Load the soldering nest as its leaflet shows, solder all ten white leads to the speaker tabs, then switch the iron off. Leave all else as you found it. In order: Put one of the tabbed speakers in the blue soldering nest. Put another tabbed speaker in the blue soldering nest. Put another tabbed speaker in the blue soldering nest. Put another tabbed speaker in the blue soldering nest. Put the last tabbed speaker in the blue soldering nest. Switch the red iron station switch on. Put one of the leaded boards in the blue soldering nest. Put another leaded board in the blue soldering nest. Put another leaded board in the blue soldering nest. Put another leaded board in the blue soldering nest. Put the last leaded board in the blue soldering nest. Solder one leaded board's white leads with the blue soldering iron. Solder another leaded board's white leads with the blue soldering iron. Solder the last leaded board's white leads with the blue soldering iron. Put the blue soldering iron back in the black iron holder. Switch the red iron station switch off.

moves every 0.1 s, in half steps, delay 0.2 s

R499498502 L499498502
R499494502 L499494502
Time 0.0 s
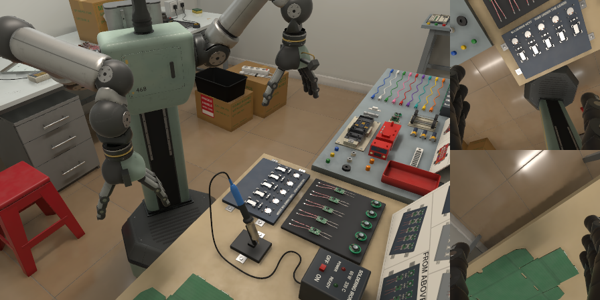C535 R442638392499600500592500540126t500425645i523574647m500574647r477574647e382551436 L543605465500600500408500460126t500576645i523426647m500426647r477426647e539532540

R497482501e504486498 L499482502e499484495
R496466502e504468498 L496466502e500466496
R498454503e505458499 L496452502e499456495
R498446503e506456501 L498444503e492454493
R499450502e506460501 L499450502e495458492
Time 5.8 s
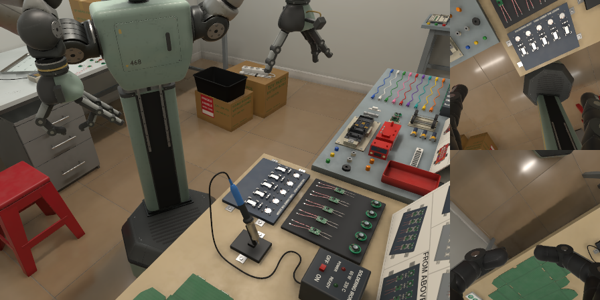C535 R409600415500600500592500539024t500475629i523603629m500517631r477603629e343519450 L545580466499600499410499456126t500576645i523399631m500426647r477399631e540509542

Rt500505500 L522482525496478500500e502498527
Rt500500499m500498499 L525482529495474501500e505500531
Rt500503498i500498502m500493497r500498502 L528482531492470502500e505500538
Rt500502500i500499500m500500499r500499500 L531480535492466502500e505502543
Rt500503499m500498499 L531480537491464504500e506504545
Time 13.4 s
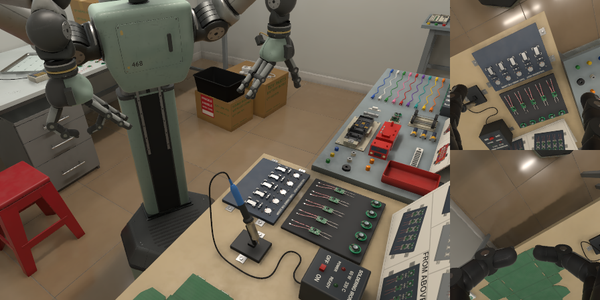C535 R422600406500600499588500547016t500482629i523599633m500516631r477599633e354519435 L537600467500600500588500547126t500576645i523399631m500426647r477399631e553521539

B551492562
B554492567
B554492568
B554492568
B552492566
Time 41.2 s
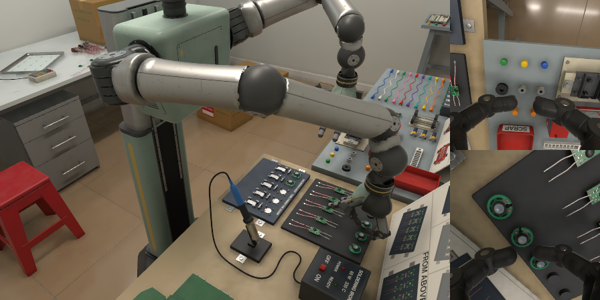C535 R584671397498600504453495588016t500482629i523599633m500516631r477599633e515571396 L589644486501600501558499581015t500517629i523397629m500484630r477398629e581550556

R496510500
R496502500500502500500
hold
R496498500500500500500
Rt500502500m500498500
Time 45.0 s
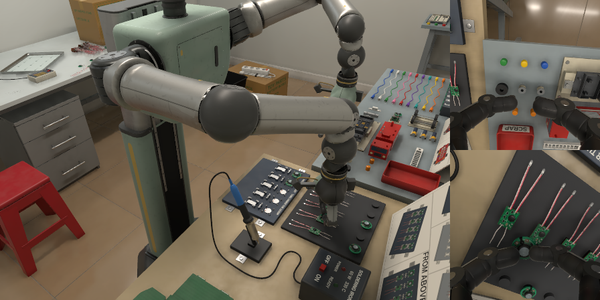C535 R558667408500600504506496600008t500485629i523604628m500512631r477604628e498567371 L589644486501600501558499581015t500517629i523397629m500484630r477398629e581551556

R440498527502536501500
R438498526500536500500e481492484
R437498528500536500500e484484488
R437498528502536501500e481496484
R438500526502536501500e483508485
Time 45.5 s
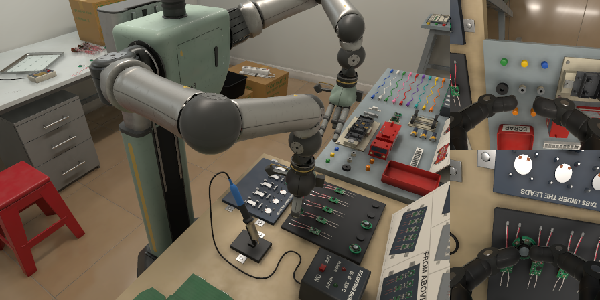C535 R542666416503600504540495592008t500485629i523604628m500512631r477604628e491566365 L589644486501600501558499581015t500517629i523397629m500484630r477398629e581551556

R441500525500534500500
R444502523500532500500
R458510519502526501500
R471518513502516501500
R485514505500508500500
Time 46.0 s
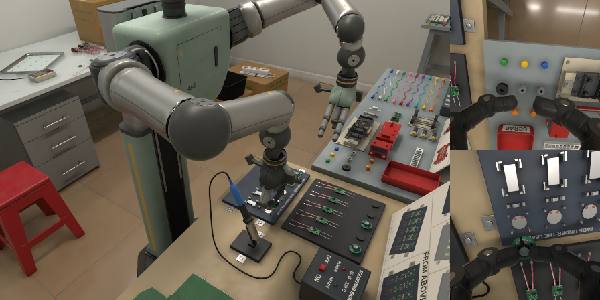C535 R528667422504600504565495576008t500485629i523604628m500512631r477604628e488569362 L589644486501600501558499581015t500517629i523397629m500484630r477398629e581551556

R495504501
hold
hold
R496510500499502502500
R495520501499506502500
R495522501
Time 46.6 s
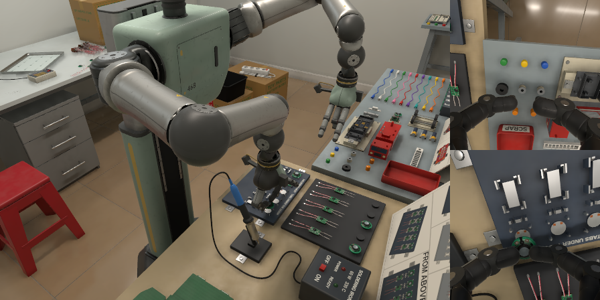C535 R526670423504600504568495573008t500485629i523604628m500512631r477604628e488571363 L589644486501600501558499581015t500517629i523397629m500484630r477398629e581551556

R497516501
R498512499
R498510499
R498506499
hold
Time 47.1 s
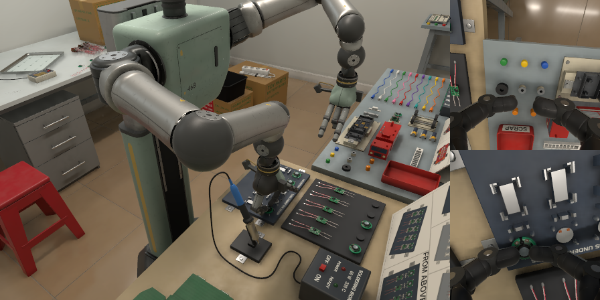C535 R525675423503600503570496572009t500485629i523604628m500512631r477604628e489575363 L589644486501600501558499581015t500517629i523397629m500484630r477398629e581551556

hold
Rt500501500m500498500
Rt500500501m500499500
Rt500499500m500501500
hold
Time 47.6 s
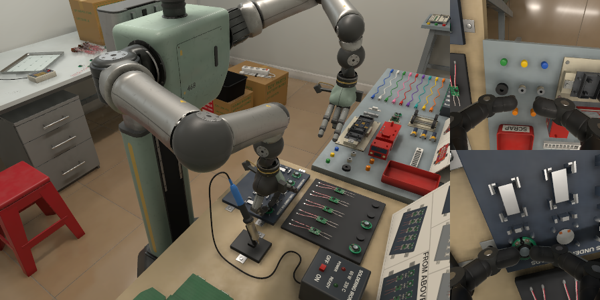C535 R525675423503600503570496572009t500486628i523604628m500512630r477604628e489575363 L589644486501600501558499581015t500517629i523397629m500484630r477398629e581551555

Rt500498500m500502500
R497500501t500498500m500502500
Rt500498500m500503500
hold
R497488501i500499501r500499501
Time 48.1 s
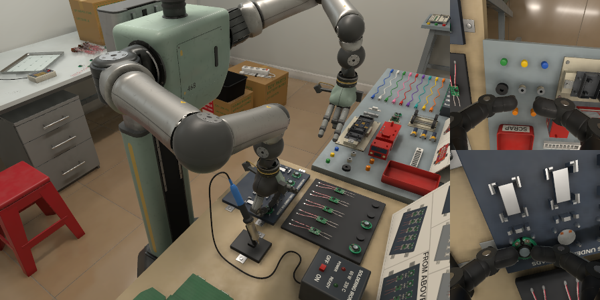C535 R525675423503600503570496572013t500483629i523604628m500514630r477604628e489575363 L589644486501600501558499581015t500517629i523397629m500484630r477398629e581551556

R497472501
R508458498
R527450493500496500500e504458505
R553458485500490500500e517440519
R582478479500486500500e529458529
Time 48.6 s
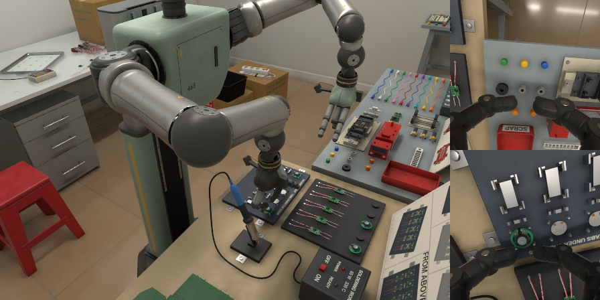C535 R528668422503600503569496572015t500483628i523603629m500516630r477603629e489569363 L589644486501600501558499581015t500517629i523397629m500484630r477398629e581551556

R601492474502484501500e536482533
R603498473502484501500e540496538
R604496471500484500500
R605496472499484497500
R605496472499484497500
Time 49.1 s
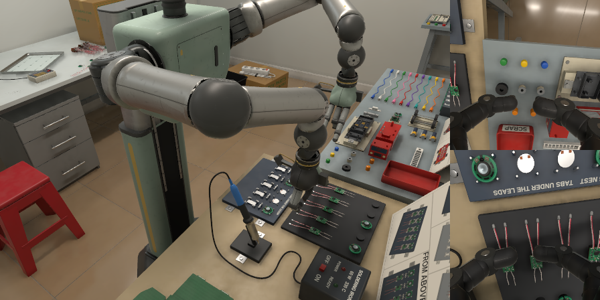C535 R554665416501600504558496581015t500483628i523603629m500516630r477603629e499563373 L589644486501600501558499581015t500517629i523397629m500484630r477398629e581551555

R604498471498484499500
R601498472500484500500
R594498475501484498500
R579502477499488497500
R554512483499492497500
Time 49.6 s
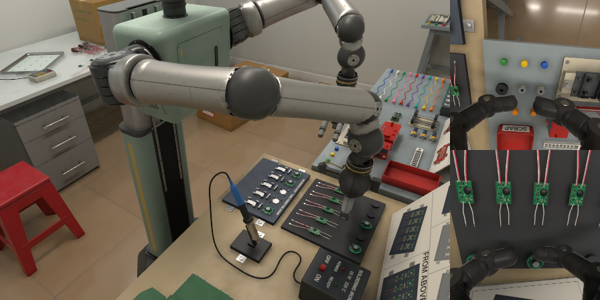C535 R583665409500600505544495589015t500483628i523603629m500516630r477603629e513566392 L589644486501600501558499581015t500517629i523397629m500484630r477398629e581550556

R531514491499494497500
R512506496
hold
hold
hold
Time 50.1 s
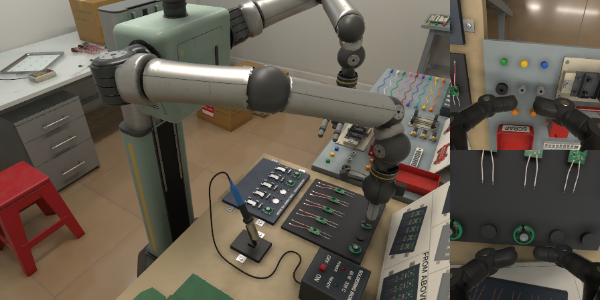C535 R591667406501600505540495592015t500483628i523603629m500516630r477603629e518571403 L589644486501600501558499581015t500517629i523397629m500484630r477398629e581550555

hold
hold
R493496500
hold
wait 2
R498512499500502500500
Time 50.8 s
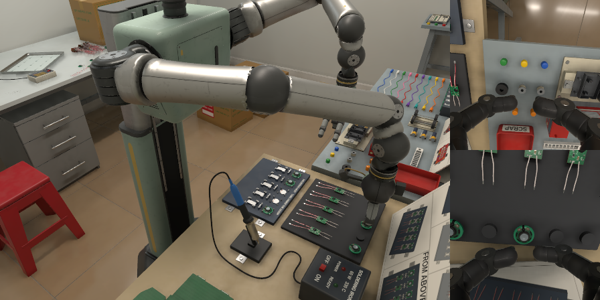C535 R591667407501600504540495591015t500483628i523603629m500516630r477603629e518571403 L589644486501600501558499581015t500517629i523397629m500484630r477398629e581550555

R498526499
R497528501498502499500
R496524502
R496520502
R496516500
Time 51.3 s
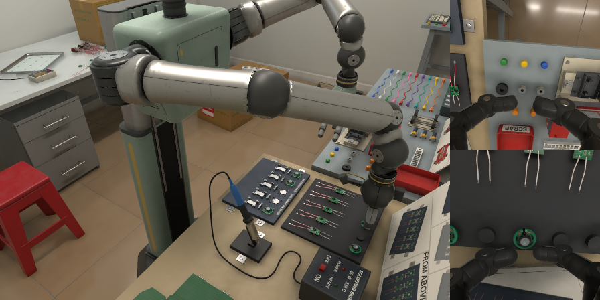C535 R592672406501600504542496591015t500483628i523603629m500516630r477603629e518575404 L589644486501600501558499581015t500517629i523397629m500484630r477398629e581550556

R496508500
hold
hold
hold
Rt500504500m500497500
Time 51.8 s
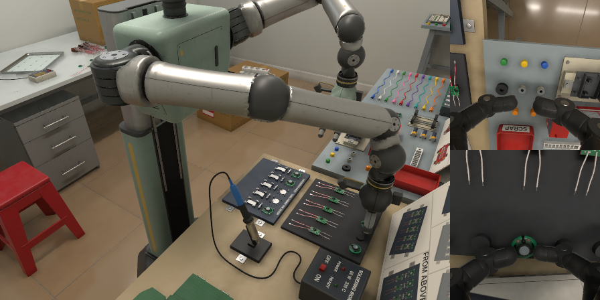C535 R592675407502600504542496591015t500483628i523603629m500516630r477603629e519577405 L589644486501600501558499581015t500517629i523397629m500484630r477398629e581550555

Rt500505500m500495500
hold
Rt500504500m500495500
Rt500500499i500499501m500498499r500499501
Ri500496504m500497498r500496504
Ri500495504r500495504
Rt500502499i500495504m500497498r500495504
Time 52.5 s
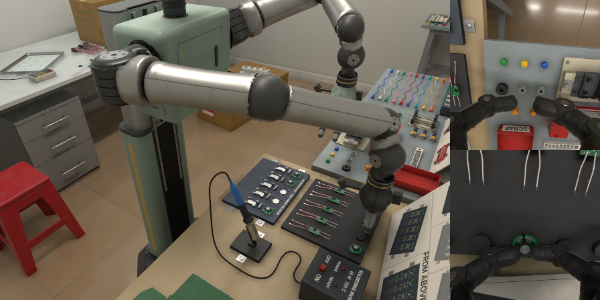C535 R592675407502600504542496591009t500486629i523602630m500512631r477602630e519577405 L589644486501600501558499581015t500517629i523397629m500484630r477398629e581550555

Ri500497502m500497499r500497502
hold
hold
Ri500501499r500501499
Ri500501499r500501499
Ri500501499r500501499
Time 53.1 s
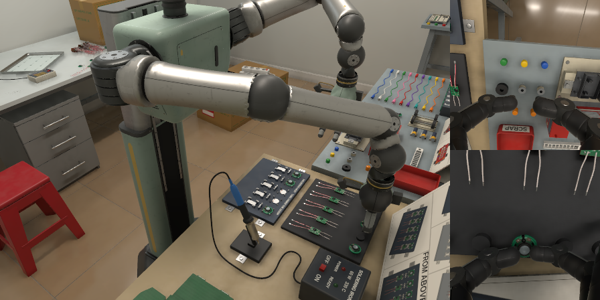C535 R592675407502600504542496591009t500486628i523592638m500512630r477592638e519577405 L589644486501600501558499581015t500517629i523397629m500484630r477398629e581550555

Ri500501499r500501499
Ri500501499r500501499
Ri500501499r500501499
hold
hold
hold
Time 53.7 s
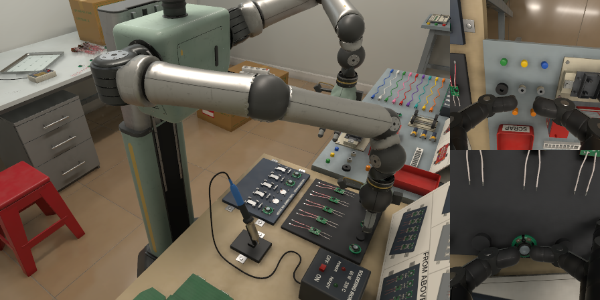C535 R592675407502600504541496591009t500486629i523585643m500512630r477587641e519577405 L589644486501600501558499581015t500517629i523397629m500484630r477398629e581550555

R494484499i500507496r500507496
R490468501
R476462509500502500500
R454466519500504500500i500506495r500506495
R429476530500506500500i500506495r500506495
R410488537502508501500i500506495r500506495e459478424
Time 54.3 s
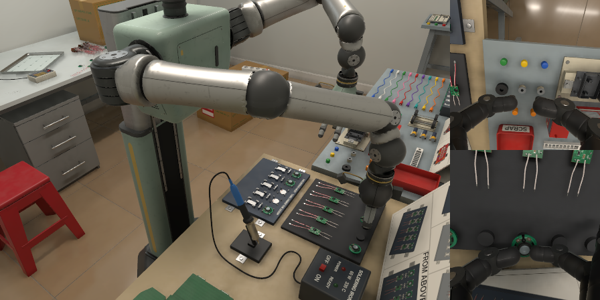C535 R589669408502600504542496590009t500486629i523589640m500512631r477591639e515570397 L589644486501600501558499581015t500517629i523397629m500484630r477398629e581550555

R402496544502508501500e458486430
R402496544500508500500e463494445
R403498545500508500500e467500454
R402498544502508501500e470506461
R403498542502508501500e475506471
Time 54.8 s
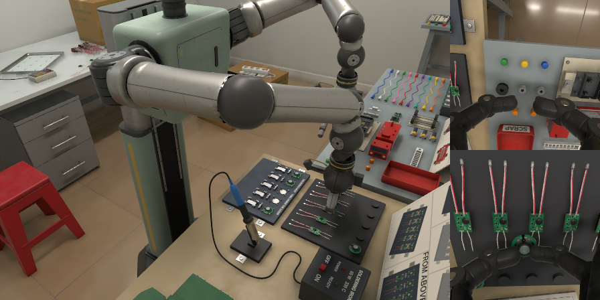C535 R565667418503600503549496587009t500486629i523590639m500512631r477593637e504566378 L589644486501600501558499581015t500517629i523397629m500484630r477398629e581551556

R403500542502508501500e478504475
R405500541501508503500
R412500538501506503500
R440510527500504500500
R462520517
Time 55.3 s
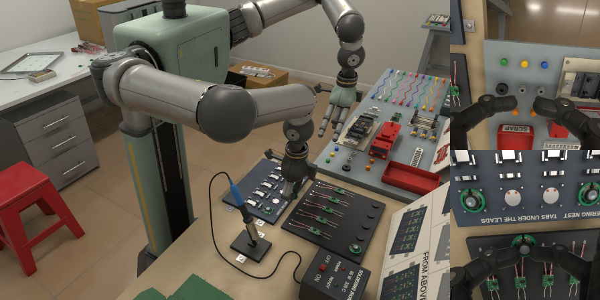C535 R539667430502600503556496583009t500486629i523590639m500512631r477593637e498568372 L589644486501600501558499581015t500517629i523397629m500484630r477398629e581551556

R481516508
hold
R498498499502500501500
hold
hold
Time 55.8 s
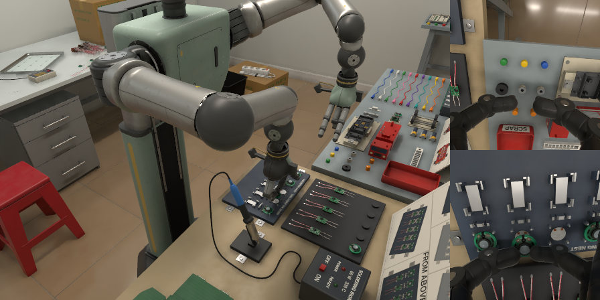C535 R533670433502600504557496582009t500486629i523590639m500512631r477593637e498570371 L589644486501600501558499581015t500517629i523397629m500484630r477398629e581551556

hold
hold
R498500499
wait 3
R498508496502502497500
R499518495505504496500
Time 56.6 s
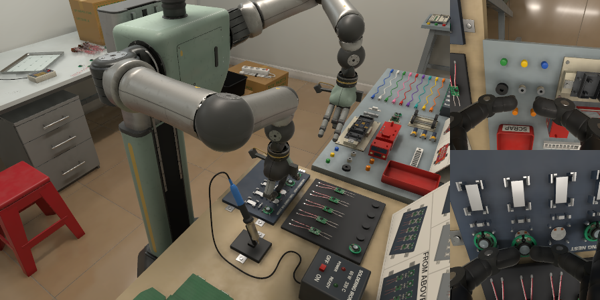C535 R533670433502600504557495582009t500486629i523590639m500512631r477593637e498570371 L589644486501600501558499581015t500517629i523397629m500484630r477398629e581551556

R498520496505504496500
R497516498
R497512501
R497512501
hold
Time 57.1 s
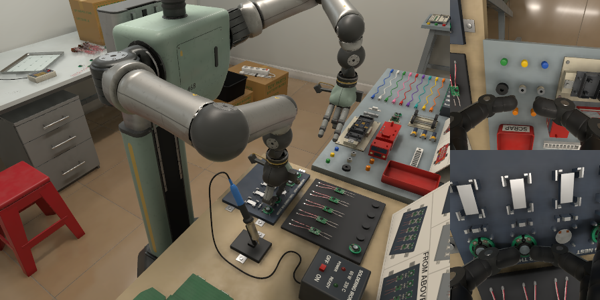C535 R533674432505600507558492581009t500486629i523590639m500512631r477593637e496574369 L589644486501600501558499581015t500517629i523397629m500484630r477398629e581551556

hold
Ri500506495r500506495
hold
Ri500504497m500498499r500505497
Rt500501500i500501499m500499500r500501500
Rt500499500i500499500m500501500r500498501
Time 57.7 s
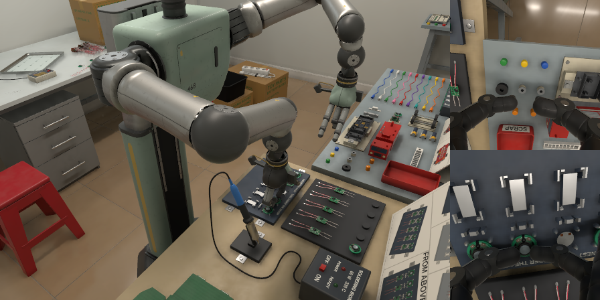C535 R533675433505600507558492581009t500486628i523591638m500512631r477594636e496575369 L589644486501600501558499581015t500517629i523397629m500484630r477398629e581551556

Rr500497502
Rt500498500m500502500
Rt500498500
Rt500498500m500502500
Ri500503498m500502500
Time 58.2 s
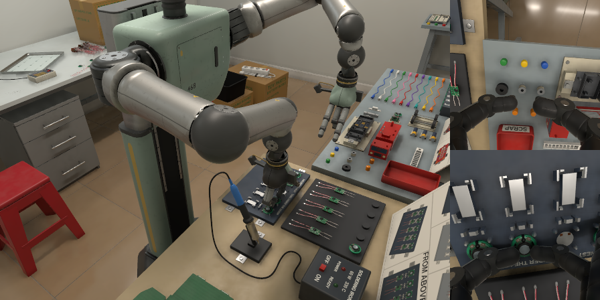C535 R533675433505600507559492581012t500484629i523589640m500514631r477589640e496575369 L589644486501600501558499581015t500517629i523397629m500484630r477398629e581551556

R498498499
R498484499t500499500i500504498
R499466497
R509454489500502500500i500505496r500507495
R522450476500506500500i500508494r500509494e491460495
R544466454499510502500i500509493r500506496
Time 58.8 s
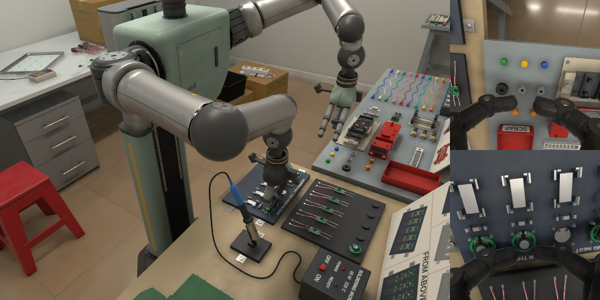C535 R533670432505600507559492581015t500483628i523591638m500516631r477589640e495571368 L589644486501600501558499581015t500517629i523397629m500484630r477398629e581551556

R563486433497514501500i500507494r500506495
R569496423499516502500i500504496r500507494
R570496421499518502500i500503497
R568496424498518499500
R569496427498516499500r500502498e518496517
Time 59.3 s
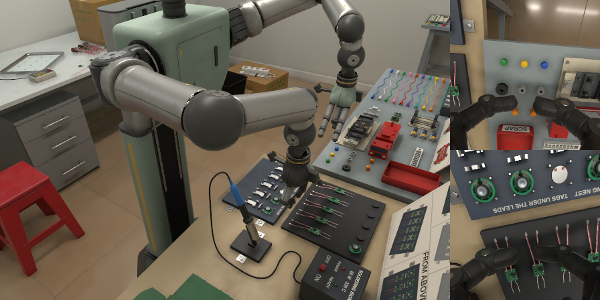C535 R548665416504600505568494573015t500483628i523599633m500516631r477600632e494567367 L589644486501600501558499581015t500517629i523397629m500484630r477398629e581551555

R571496424498516499500
R570496425498516499500
R567498426497518501500i500504496
R562500435497516501500
R546506451498512499500
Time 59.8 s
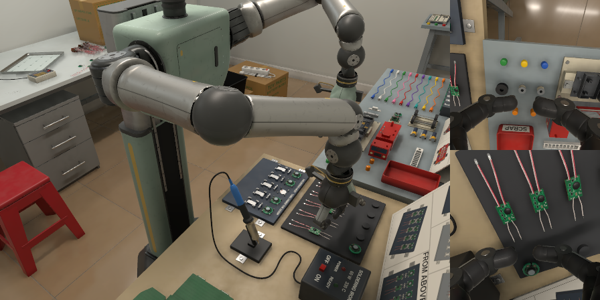C535 R568664396504600504578495562015t500483628i523599632m500516631r477602629e500568373 L589644486501600501558499581015t500517629i523397629m500484630r477398629e581551556

R528514468
R511512486498502499500
R500504496498502499500
hold
hold
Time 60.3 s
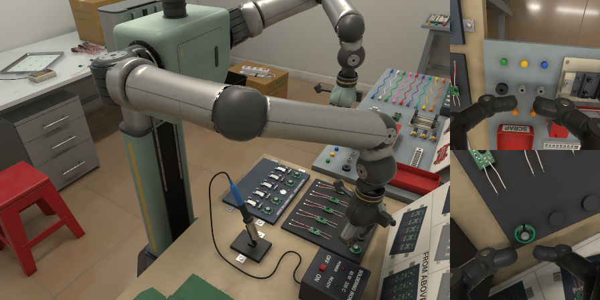C535 R578667387503600502583496556015t500483628i523599632m500516631r477602629e505570379 L589644486501600501558499581015t500517629i523397629m500484630r477398629e581551556

R497512501501496498500
R499524502501494498500
R499528502
R499524502500498500500
R497520501
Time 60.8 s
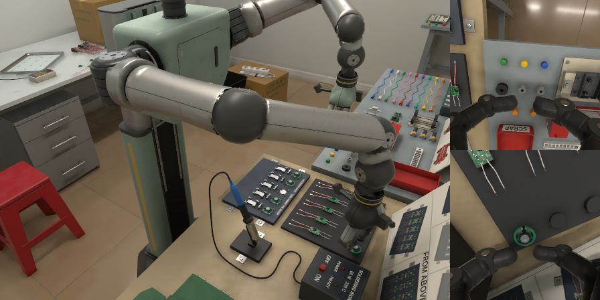C535 R578670387504600503582495558015t500483628i523599632m500516631r477602629e505573379 L589644486501600501558499581015t500517629i523397629m500484630r477398629e581551556

R497516501
hold
R496502500
hold
hold
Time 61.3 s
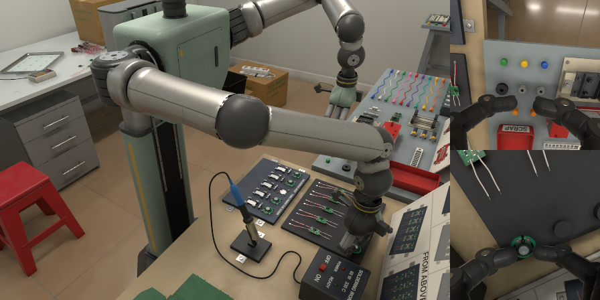C535 R578675387504600503581495558015t500483628i523599632m500516631r477602629e506575380 L589644486501600501558499581015t500517629i523397629m500484630r477398629e581551556

Rt500501501i500503497m500498500
Rt500505501m500495500
Rm500495500
Rt500505500m500495500
Rt500500499m500498499
Rt500500498i500502498m500496497r500496503
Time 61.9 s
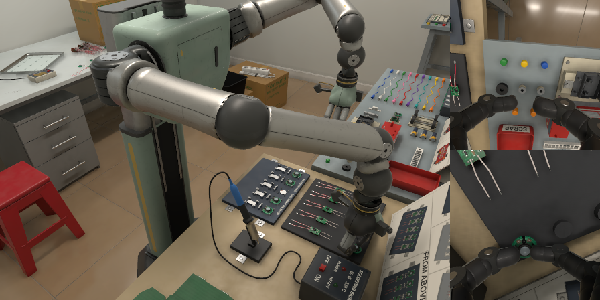C535 R578675387504600502581495558009t500486630i523599633m500513631r477602629e506575380 L589644486501600501558499581015t500517629i523397629m500484630r477398629e581551556

Ri500500499r500494505
Rt500502498i500499501m500496498
Rt500503499r500495504
Ri500501499m500497499r500495504
Rr500495504
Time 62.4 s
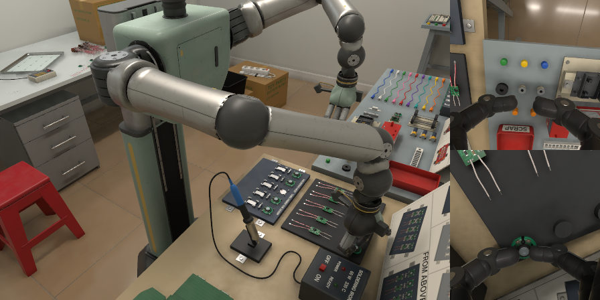C535 R578675387504600503581495558009t500485629i523596635m500512630r477597634e506575380 L589644486501600501558499581015t500517629i523397629m500484630r477398629e581551556

Ri500501499r500503498
Rt500502499r500503498
hold
Ri500501499r500501499
Rr500501499
Ri500502499
Ri500503498r500502498
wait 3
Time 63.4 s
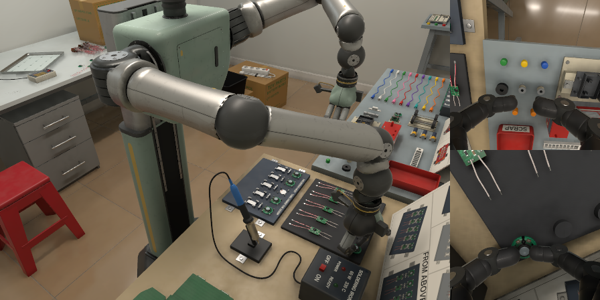C535 R578675387504600503581495558009t500485629i523600631m500512631r477598633e506575380 L589644486501600501558499581015t500517629i523397629m500484630r477398629e581551556

R497482501i500504496r500505496
R495466504e500478500
R483460520500496500500e493468491
R468466542500492500500i500504496
R451478566500488500500
R442490582500486500500
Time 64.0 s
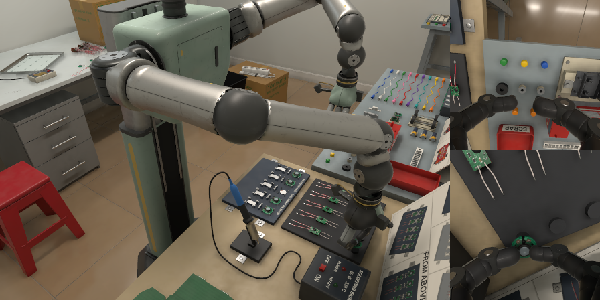C535 R576669390504600502580495559009t500486629i523601630m500512631r477603629e503569377 L589644486501600501558499581015t500517629i523397629m500484630r477398629e581551556

R436496588502484501500
R435498589502484501500
R438498589500484500500e500496500
R438498589500484500500e507494509
R438498589502484501500
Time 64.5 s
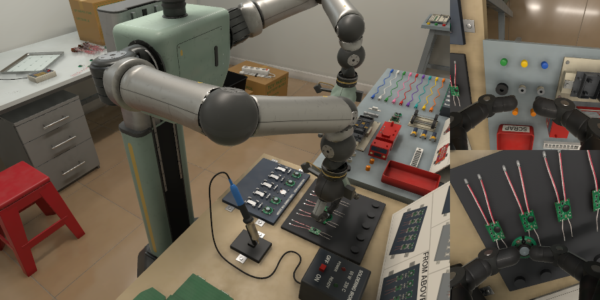C535 R560667412504600503571495570009t500486629i523602629m500512631r477603629e500568373 L589644486501600501558499581015t500517629i523397629m500484630r477398629e581551556

R435500589502484501500
R439498587500484500500e524480530
R444500578499486502500e529476538
R458510559502488501500e520494526
R472520535502494501500e512516514
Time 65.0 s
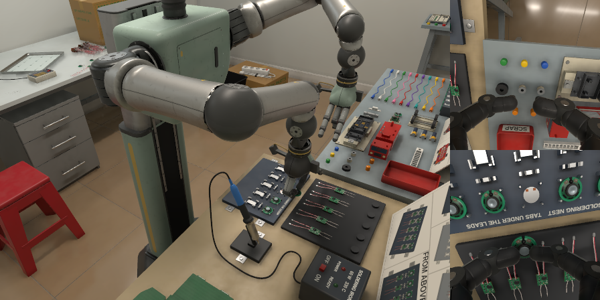C535 R544666436503600503560495580009t500486629i523602629m500512631r477603629e504565379 L589643486501600501558499581015t500517629i523397629m500484630r477398629e581550555

R487514513
hold
hold
hold
R497508501500498500500
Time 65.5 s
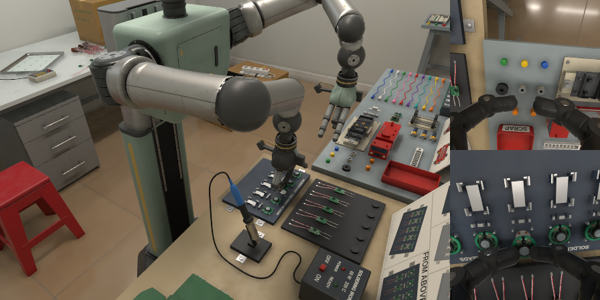C535 R539670443503600504557496582009t500486629i523602629m500512631r477603629e506567381 L589644486501600501558499581015t500517629i523397629m500484630r477398629e581551555

R498520499502496501500
R497520498
R497516498
R497512501
R497510501
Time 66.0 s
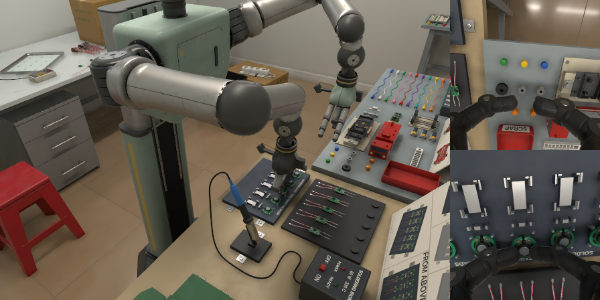C535 R539673443502600504556495583009t500486629i523602629m500512631r477603629e506570381 L589644486501600501558499581015t500517629i523397629m500484630r477398629e581551555

R498506499
hold
hold
hold
Rt500501499i500502499m500498499
Rt500500501i500501500m500499500
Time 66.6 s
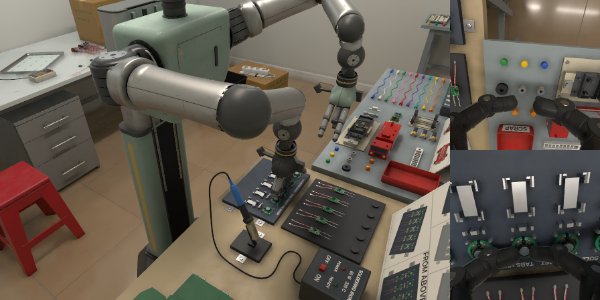C535 R539675443502600505556495583009t500486629i523602629m500512631r477603629e507571381 L589644486501600501558499581015t500517629i523397629m500484630r477398629e581551555

Rt500499500m500501500
hold
R497500501t500498500i500499501m500502500
Rt500498500m500502500
Rt500497500m500503500
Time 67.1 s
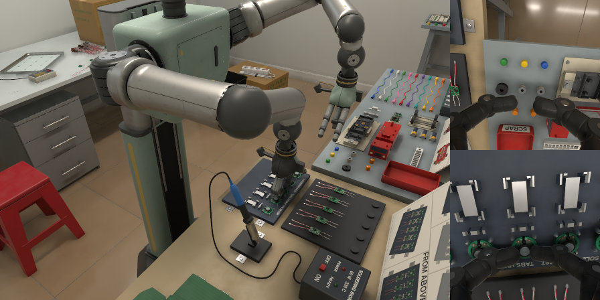C535 R539675443502600504556495583011t500484629i523602630m500513631r477603629e507571381 L589644486501600501558499581015t500517629i523397629m500484630r477398629e581551555

Rt500498500
Rt500499500
hold
R498488499
R498472499
R499456490
R500444472498500499500
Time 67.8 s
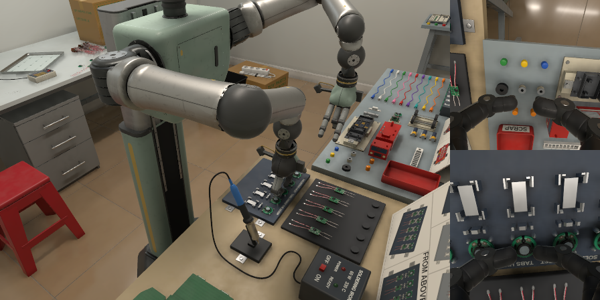C535 R539673443502600505556495583016t500482629i523602630m500516631r477603629e506570381 L589644486501600501558499581015t500517629i523397629m500484630r477398629e581551555

R503444444
R510458413499500502500e457464455
R512470393e451468454
R513474389497500501500
R512474391497500501500
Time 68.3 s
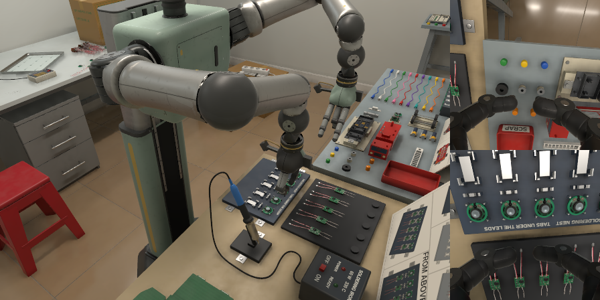C535 R542661425502600504556496583016t500482629i523602630m500516631r477603629e497560371 L589644486501600501558499581015t500517629i523397629m500484630r477398629e581551555

R512472391
R511474392497502501500
R512474391497502501500
R512474393e475482487
R512474393497500501500
